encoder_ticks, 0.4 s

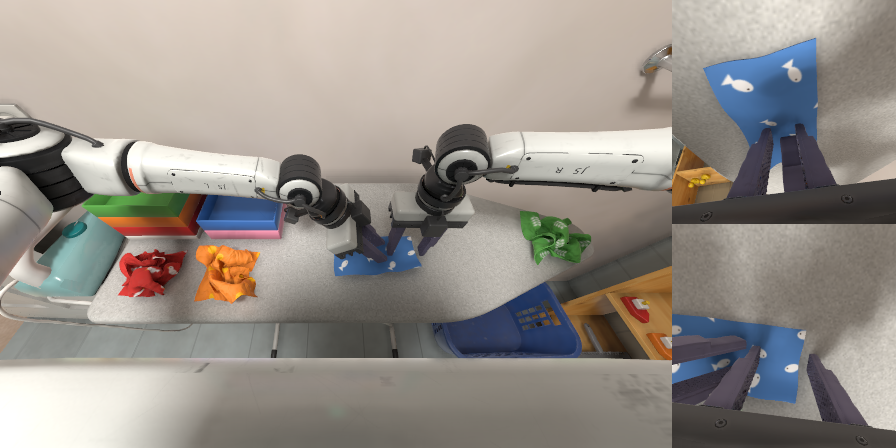R joints 91 44 -103 117 -94 78 -107, 389 -160 893, 0 2 -100, 1 -100 -2, 62. L joints 83 23 -101 107 -97 44 -6, 384 -96 898, 1 -58 -82, 100 0 1, 30. Torso joints 385. Base. Head 0 55. Camera 142 0 1343, 57 0 -82, 0 -100 0
3085,2549,881,3382,974,2933,832,62,2995,2309,898,3267,941,2546,1982,30,385,0,0,2048,2049,2673

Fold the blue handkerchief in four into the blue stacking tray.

3082,2546,880,3380,972,2929,834,54,2993,2307,897,3262,944,2545,1978,30,384,0,0,2048,2048,2672
